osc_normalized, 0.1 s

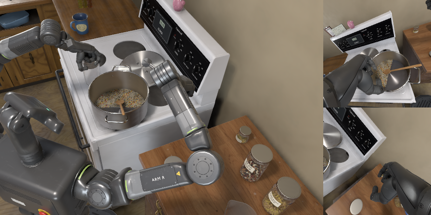R 425 -328 341, 0 0 -100, 91 -42 0, 17, tips 17 24 107, 17 70 108, 6 44 74, -10 40 66, -22 39 60. L 456 61 329, -11 -21 -97, -90 44 1, 18, tips 17 -24 107, 17 -69 108, 6 -44 75, -10 -40 66, -21 -39 60. Camera -290 -473 1112, 63 18 -76, 34 -94 6

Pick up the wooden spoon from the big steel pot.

[0.000, 0.000, 0.000, 0.000, 0.000, 0.000, 0.65, 0.000, 0.000, 0.000, 0.000, 0.000, 0.000, 0.000, 0.000, 0.000, 0.000, 0.000, 0.000, 0.000, 0.000, 0.000, -0.004, -0.104, -0.051, -0.050, 0.010, -0.091, 0.62, 0.000, 0.000, 0.000, 0.000, 0.000, 0.000, 0.000, 0.000, 0.000, 0.000, 0.000, 0.000, 0.000, 0.000, 0.000]
